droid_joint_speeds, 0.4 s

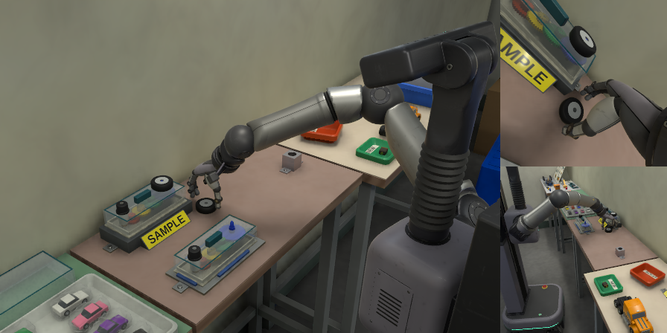R joints 130 10 47 86 -80 -43 64, 582 40 29, 0 0 -100, 99 14 0, 63, tips 13 1 104, 20 77 105, 5 77 105, -9 34 55. Torso joints 547. Base. Camera -283 669 712, 65 -58 -49, -66 -75 1

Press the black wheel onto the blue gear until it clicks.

[-0.03, -0.03, -0.04, 0.01, -0.04, 0.05, 0.06, 0.22, 0.000, 0.000, 0.000, 0.000, 0.000, 0.000, 0.000, 0.000, 0.000, 0.000, 0.000, 0.000, 0.000, 0.000, 0.000, 0.000]
